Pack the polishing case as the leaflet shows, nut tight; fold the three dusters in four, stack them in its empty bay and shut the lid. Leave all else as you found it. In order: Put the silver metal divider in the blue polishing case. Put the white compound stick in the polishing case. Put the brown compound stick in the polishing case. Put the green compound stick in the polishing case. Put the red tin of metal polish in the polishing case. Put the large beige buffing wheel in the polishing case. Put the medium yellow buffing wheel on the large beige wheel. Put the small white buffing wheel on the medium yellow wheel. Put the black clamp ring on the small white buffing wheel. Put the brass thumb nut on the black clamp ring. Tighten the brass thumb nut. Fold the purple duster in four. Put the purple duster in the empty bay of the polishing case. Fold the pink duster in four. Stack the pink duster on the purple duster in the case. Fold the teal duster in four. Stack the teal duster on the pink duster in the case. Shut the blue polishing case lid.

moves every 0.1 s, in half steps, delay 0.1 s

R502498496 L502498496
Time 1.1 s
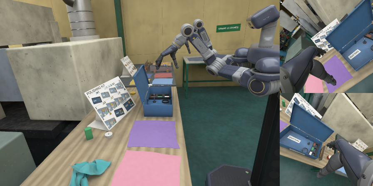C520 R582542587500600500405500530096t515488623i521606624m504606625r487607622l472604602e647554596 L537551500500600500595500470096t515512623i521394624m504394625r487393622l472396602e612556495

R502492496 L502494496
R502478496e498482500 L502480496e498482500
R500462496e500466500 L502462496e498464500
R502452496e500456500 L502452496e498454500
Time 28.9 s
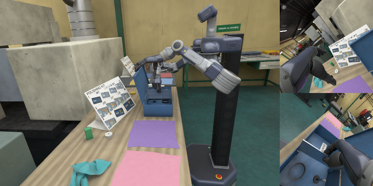C520 R530616567500600495483495402000t515540624i523551625m506551625r490542556l478542551e580587653 L502555488458591507589542484096t515512623i521394624m504394625r487393622l472396602e592556426

R502506500
R502506500
R502506502
R504506502
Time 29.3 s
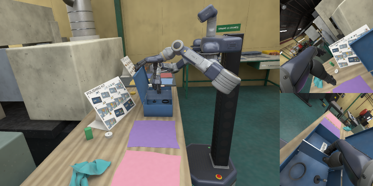C520 R530618567501600494483495402000t515540624i523551625m506552625r490542556l478542551e580588652 L502555488458591507589542484096t515512623i521394624m504394625r487393622l472396602e592556426

R504504500
R502502500
R502502500t504534481i495482491r500501499
R502502500
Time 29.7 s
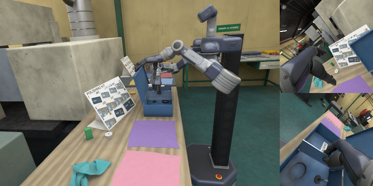C520 R530619567500600495483495402000t515540624i523551625m506551625r490542556l478542551e581589652 L502555488458591507589542484096t515512623i521394624m504394625r487393622l472396602e592556426

hold
Ri494484492
hold
hold
R504500502
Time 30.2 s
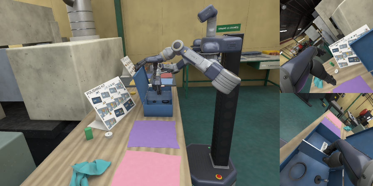C520 R530620567500600495483495402000t515540624i525551625m506552625r490543556l478542551e581589652 L502555488458591507589542484096t515512623i521394624m504394625r487393622l472396602e592556426

R504504502
R502508500
R502508500
R502510500
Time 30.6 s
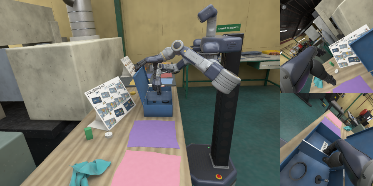C520 R530621567500600494483495402000t515540624i525551625m506552625r490543556l478542551e581590652 L502555488458591507589542484096t515512623i521394624m504394625r487393622l472396602e592556426

R502514502
R502516502
R502514502
R504514500
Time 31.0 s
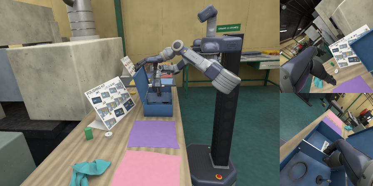C520 R530624567500600495483495402000t515540624i525551625m506552625r490543556l478542551e582591651 L502555488458591507589542484096t515512623i521394624m504394625r487393622l472396602e592556426

R504516500
R502516502
R502514502
R502510500t505534481i494482491
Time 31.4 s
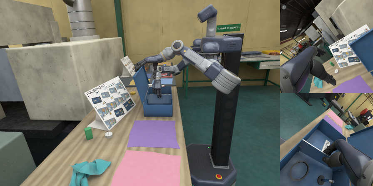C520 R530628567501600495483495402000t515540624i525551625m506552625r490543556l478542551e584593651 L502555488458591507589542484096t515512623i521394624m504394625r487393622l472396602e592556426

R502508500
R502508502
R502506500i495481490
R502502500
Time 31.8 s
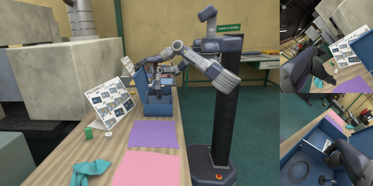C520 R530630567500600494483495402000t515540624i523552625m506552625r490543556l478542551e585594650 L502555488458591507589542484096t515512623i521394624m504394625r487393622l472396602e592556426

hold
Ri494482491
hold
R504500500500498500500
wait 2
